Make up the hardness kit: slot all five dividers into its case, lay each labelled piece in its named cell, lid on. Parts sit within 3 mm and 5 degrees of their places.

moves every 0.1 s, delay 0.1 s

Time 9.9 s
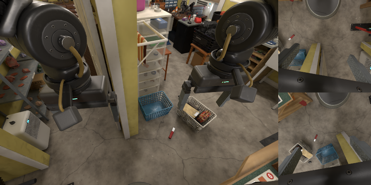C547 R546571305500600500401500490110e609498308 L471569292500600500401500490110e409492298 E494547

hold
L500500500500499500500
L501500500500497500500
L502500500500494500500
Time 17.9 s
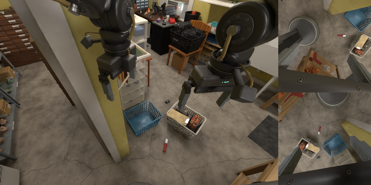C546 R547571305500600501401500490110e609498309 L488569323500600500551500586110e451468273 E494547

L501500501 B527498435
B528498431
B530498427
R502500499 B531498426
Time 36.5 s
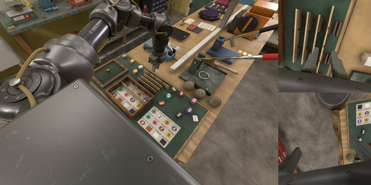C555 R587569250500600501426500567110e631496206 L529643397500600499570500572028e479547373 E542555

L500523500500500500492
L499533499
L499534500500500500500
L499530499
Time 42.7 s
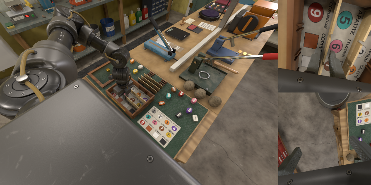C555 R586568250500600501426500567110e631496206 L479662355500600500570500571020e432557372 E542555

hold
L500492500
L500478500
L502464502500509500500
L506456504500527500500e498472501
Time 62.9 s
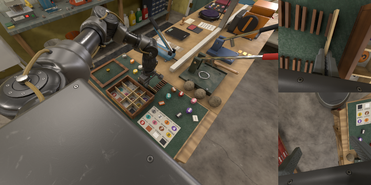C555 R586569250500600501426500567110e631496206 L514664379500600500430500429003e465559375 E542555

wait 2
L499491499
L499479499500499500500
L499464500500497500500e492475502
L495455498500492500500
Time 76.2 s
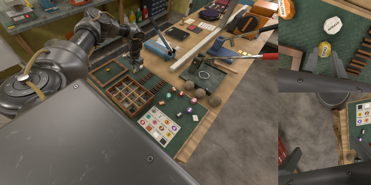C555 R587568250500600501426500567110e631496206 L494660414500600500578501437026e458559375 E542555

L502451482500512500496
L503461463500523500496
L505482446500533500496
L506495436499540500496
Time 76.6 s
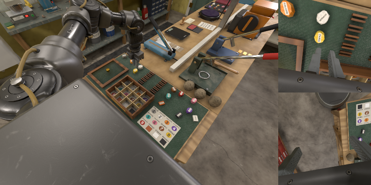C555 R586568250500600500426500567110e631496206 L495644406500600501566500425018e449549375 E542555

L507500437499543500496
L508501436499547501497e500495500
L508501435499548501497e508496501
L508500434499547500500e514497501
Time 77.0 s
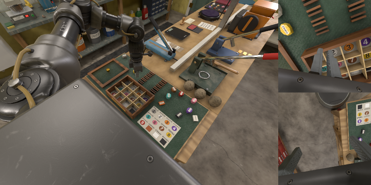C555 R587568250500600500426500567110e631496205 L498642380500600501511501401011e444546374 E542555

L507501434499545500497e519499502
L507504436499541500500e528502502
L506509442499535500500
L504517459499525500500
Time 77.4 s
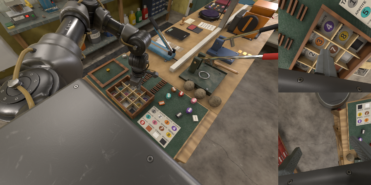C555 R586568250500600501426500567110e631496206 L501643354500600501451501413000e452546375 E542555

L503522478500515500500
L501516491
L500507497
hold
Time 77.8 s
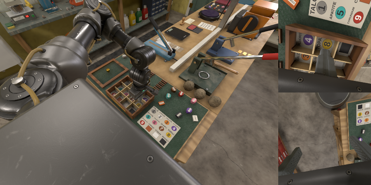C555 R586569250500600500426500567110e631496206 L502650342500600501430500429000e461552375 E542555

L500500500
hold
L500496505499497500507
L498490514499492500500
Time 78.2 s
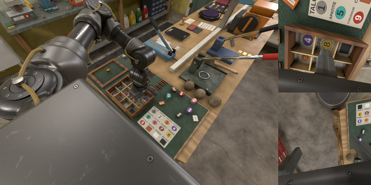C555 R586569250500600501426500567110e631496206 L502650342500600501430500428000e461552375 E542555

L496488529500483500511
L495493544501473500500
L494499555500464500507
L493502560500458500500
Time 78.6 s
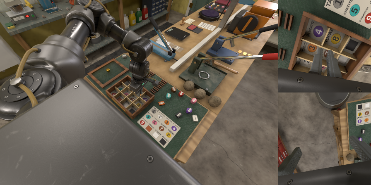C555 R586569250500600501426500567110e631496206 L501647353500600500448500414011e453549375 E542555

L493502560500456500507e483499499
L494502560501454500500e492499499
L494501561501454500507
L493502559501455500500
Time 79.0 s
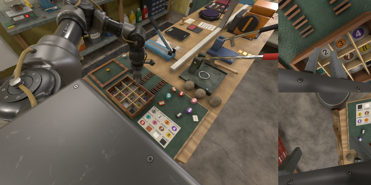C555 R587568250500600501426500567110e631496205 L499647378500600500508500400025e446548375 E542555

L493502560500457500507
L494502558500462500500
L495502551501470500503
L497501539501479501500
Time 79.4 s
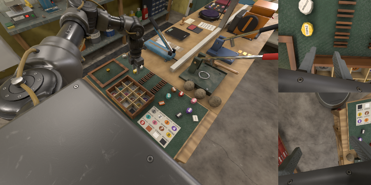C555 R587568250500600501426500567110e631496206 L496648402500600499563499422039e449551375 E542555

L499500523501489501500
L500500510501495500500
L499500502501499500500
hold
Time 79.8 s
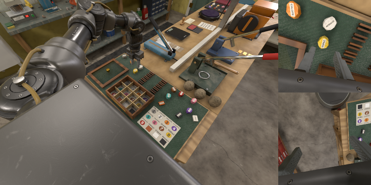C555 R586568250500600501426500567110e631496206 L494648413500600500578500438042e454553375 E542555

hold
L500511501500501500500
L500521502500502500500
L500529502
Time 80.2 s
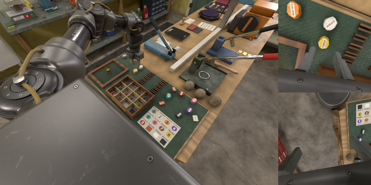C555 R587568250500600501426500567110e631496206 L494650414500600500578500437042e455554375 E542555

L500528502
L499524501
L499518500
L499509500
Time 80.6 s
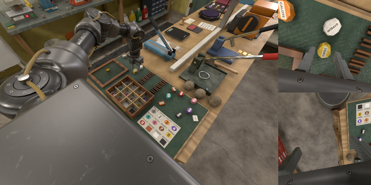C555 R586568250500600500426500567110e631496206 L494661414500600500577500436042e459561374 E542555

L500503500
hold
hold
L500500500500500500497
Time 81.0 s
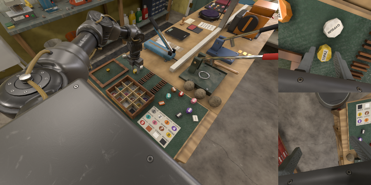C555 R586568250500600501426500567110e631496206 L494663414500600500577500436042e459562374 E542555

L500500500500500500496
hold
L500499499500500500497
hold
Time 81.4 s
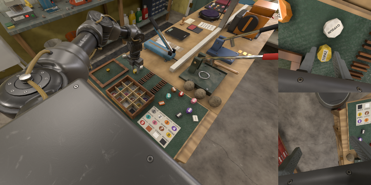C555 R586568250500600501426500567110e631496206 L494663414500600500577500436035e459562374 E542555

L500499500500500500497
hold
L500500500500500500497
hold
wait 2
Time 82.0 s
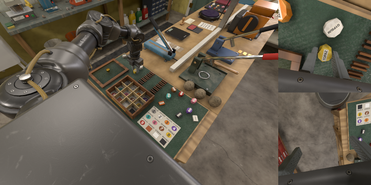C555 R586568250500600501426500567110e631496206 L494663414500600500577500436032e459562374 E542555

hold
L500486500500500500490
L500471498500502500490
L502457490500507500490
L502455476500515500500
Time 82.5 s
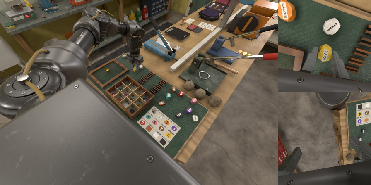C555 R586568250500600500426500567110e631496205 L494656414500600500576500434031e457559375 E542555

L504468459500525500500e474472500
L506486445500533500500
L507497436499540500500
L508500435499544500500
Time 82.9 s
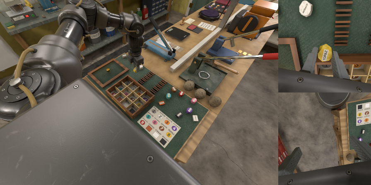C555 R587568250500600501426500567110e631496206 L496645397500600501546501411031e447548375 E542555

L507501435499546500500
L507501435499546500500
L507500434499546501500
L508501435499543501500e524499502
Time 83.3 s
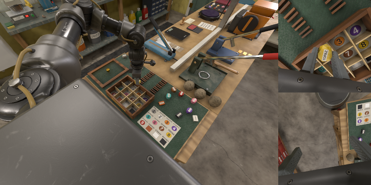C555 R587568250500600500426500567110e631496205 L499645370500600501484501401031e445547375 E542555

L508504437499539500500e530502502
L507508443499534500500e533507501
Re500501499 L504517460499524500500e527515500
L502522478500514500500
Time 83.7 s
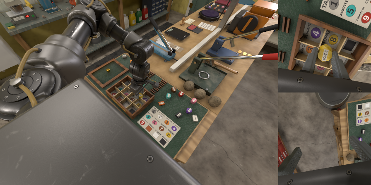C555 R586569250500600500426500567110e631496206 L502647346500600500436500423031e456548375 E542555

L501516492
L500506498500502500500
hold
hold
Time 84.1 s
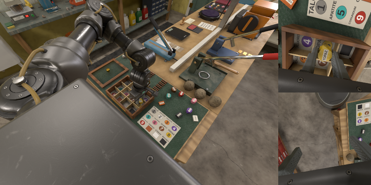C555 R587568250500600500426500567110e631496205 L502653342500600500430500429031e461553375 E542555

L500499500
hold
L500501501501500499500
L500504501504500495500
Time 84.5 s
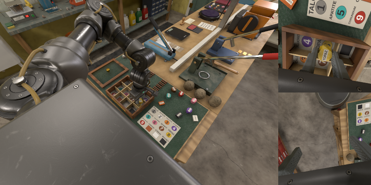C555 R586568250500600501426500567110e631496206 L502652342500600500430500429031e461553375 E542555

L499507501508501492500
L499508501507501493500
L499508500
L499506499
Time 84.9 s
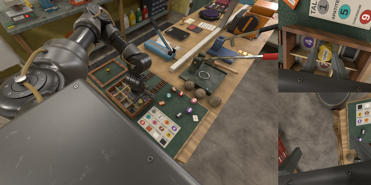C555 R587568250500600501426500567110e631496206 L502655343508599509430512430031e459556375 E542555

L498503498
L499502498499500501500
L499503499498500502500
L500506500496500504500
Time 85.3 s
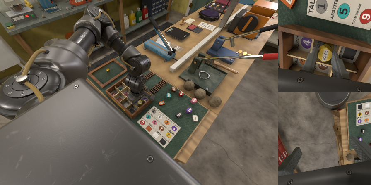C555 R586568250500600500426500567110e631496206 L502657342507599508430511430031e458558375 E542555

L501508500494500506500
L501509500494500505500
L501508500496500503500
L500505500
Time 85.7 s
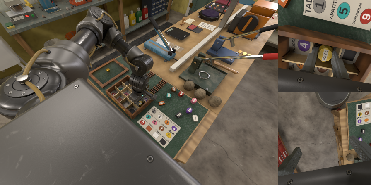C555 R586568250500600501426500567110e631496206 L502660342501600500429501429031e460559375 E542555

hold
hold
L499501500500500501510
L499501500500500501503
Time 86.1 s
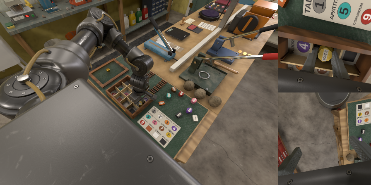C555 R587568250500600501426500567110e631496206 L502661343501600500429500429031e460560375 E542555

hold
hold
hold
hold
hold
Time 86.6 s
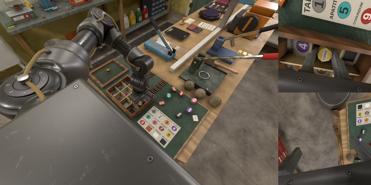C555 R586568250500600501426500567110e631496206 L502661342500600500429500429034e461560375 E542555

hold
L500497500
L500494500
L500492500
L500492500
L500495500
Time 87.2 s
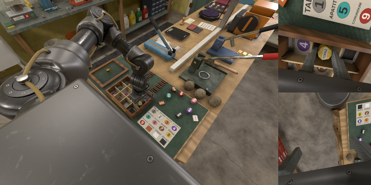C555 R586568250500600501426500567110e631496206 L502659342500600500429500429034e461559375 E542555

L500498500500500500495
hold
hold
hold
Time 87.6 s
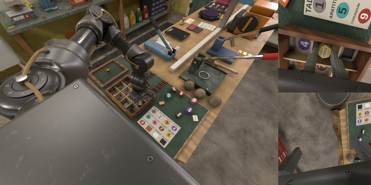C555 R586568250500600501426500567110e631496206 L502658342500600500429500429029e460558375 E542555

L501498500
L501488500500499500500
L504477500500496500500
L518472501500483500503e515478500
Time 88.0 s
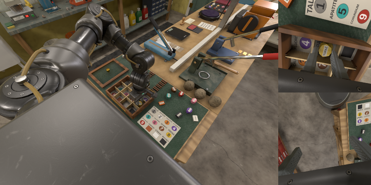C555 R586568250500600500426500567110e631496206 L502655343500600500430500429029e460557375 E542555

L534475503500468500504e529478499
L545486504500458500500
L549497504500454500505
L551502504500453500500
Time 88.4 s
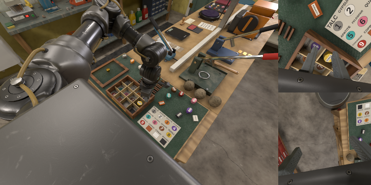C555 R587568250500600501426500567110e631496206 L516647344500600500469500405035e470549375 E542555

L549503505500456500500
L542502504500466500500
L530502502500478500500
L516501501501489500500
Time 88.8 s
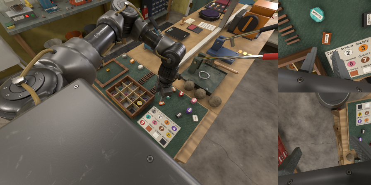C555 R586568250500600500426500567110e631496206 L535648345499600499523500403035e485552371 E542555

hold
hold
hold
hold
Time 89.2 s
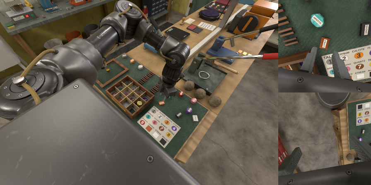C555 R586568250500600501426500567110e631496206 L537648346499600500529500404035e489552370 E542555

L499512500
L499524500
L499533499e504519497
L500534499
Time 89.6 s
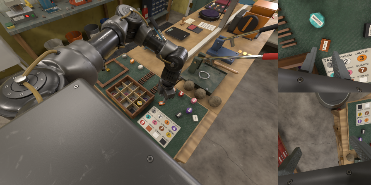C555 R586568250500600501426500567110e631496206 L537655346499600500529500404035e489556369 E542555

L500528500
L500519500
L500510500500500499500
hold
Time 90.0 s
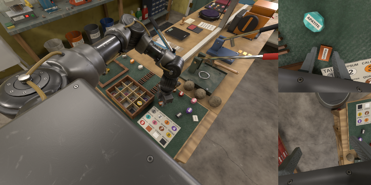C555 R586568250500600501426500567110e631496206 L537665346499600500529500404035e491563368 E542555

hold
hold
L500499500500500500497
L500500500500500500496
hold
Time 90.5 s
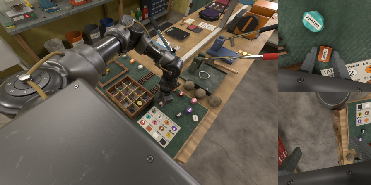C555 R586568250500600501426500567110e631496206 L537665346500600500529500404034e490564368 E542555

L499500500500500500497
hold
L500499500500500500497
hold
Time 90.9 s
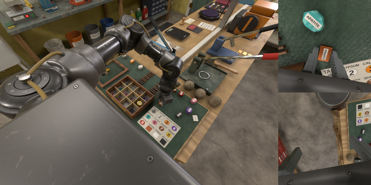C555 R586568250500600501426500567110e631496206 L537665346500600500529500404028e490564368 E542555

L500500500500500500497
hold
hold
L500500500500500500496
L500500500500500500508
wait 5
L500485500500500500506
